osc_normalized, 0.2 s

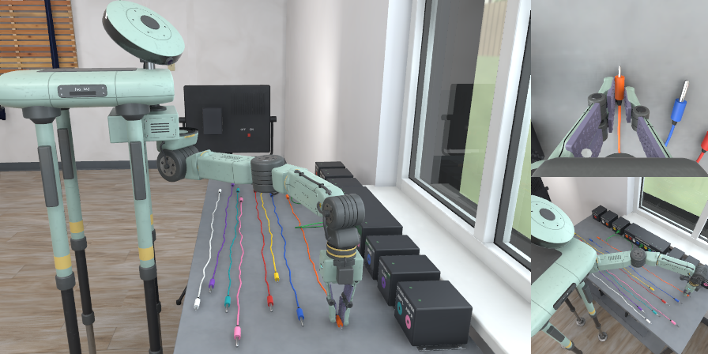R 526 -635 20, 0 0 -100, -99 16 0, 11. Base. Camera 155 -1431 597, 24 93 -29, 97 -25 0

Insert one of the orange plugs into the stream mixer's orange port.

[0.001, 0.011, 0.112, 0.000, 0.000, 0.000, 1.00, 0.000, 0.000, 0.000]
